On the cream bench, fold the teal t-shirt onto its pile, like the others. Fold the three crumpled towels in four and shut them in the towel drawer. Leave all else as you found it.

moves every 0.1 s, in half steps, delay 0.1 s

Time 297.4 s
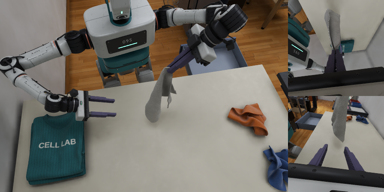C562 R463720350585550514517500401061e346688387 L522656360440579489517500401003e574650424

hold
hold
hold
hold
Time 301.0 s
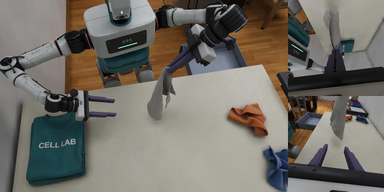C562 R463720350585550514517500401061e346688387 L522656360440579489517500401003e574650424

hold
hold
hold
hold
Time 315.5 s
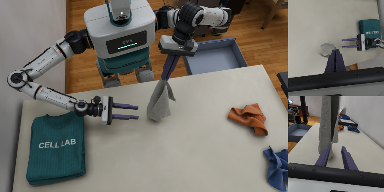C562 R492732351597525496496499400036e357696373 L519674362474592470406469488003e579656426

R523506514500524490496
R524506509500524490500
R524504507500522490500
R527504505501514494500
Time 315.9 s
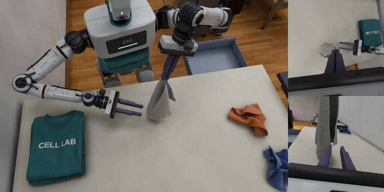C562 R496733352596518481481500402032e358706373 L519674362474592470406469488003e579656426

R531506500
R533506493
R531506490
R527504491
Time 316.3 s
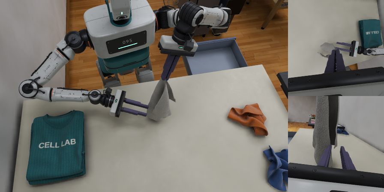C562 R503735351596517479479500402032e365709368 L519674362474592470406469488003e579655426

R519502492
R509502496
hold
R500500500
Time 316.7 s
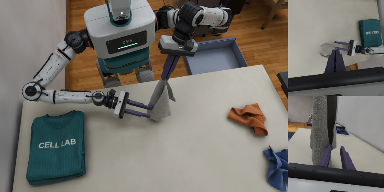C562 R506735350596518479479500402032e367709366 L519674362474592470406469488003e579656426

hold
hold
hold
hold
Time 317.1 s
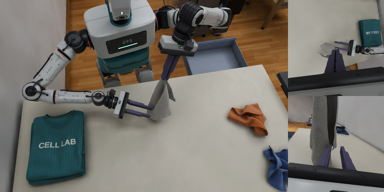C562 R506735350596518479479500402032e367709366 L519674362474592470406469488003e579656426

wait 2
R504500499
R508502498
R512504500
R516504499
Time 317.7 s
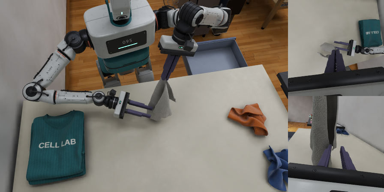C562 R507735350596518479479500402032e369710365 L519674362474592470406469488003e579656426

R518504496
R518504496
R518504498
R518504498
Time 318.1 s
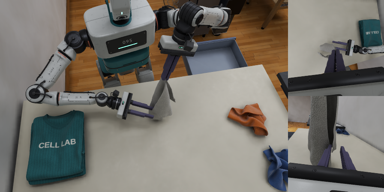C562 R511736349596518479479500402032e373711363 L519674362474592470406469488003e579656426

R518504496
R516504499
R512504500
R508502498
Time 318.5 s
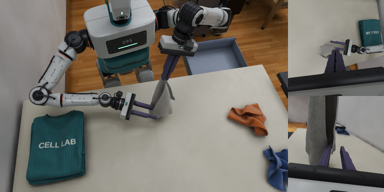C562 R515737349596518479479500402032e376712361 L519674362474592470406469488003e579656426

R504502499
R502500500
hold
hold
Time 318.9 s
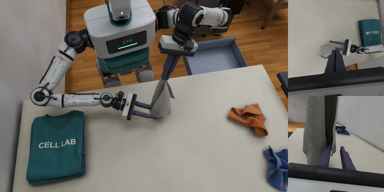C562 R516737349596518479479500402032e377712361 L519674362474592470406469488003e579656426

hold
hold
hold
hold
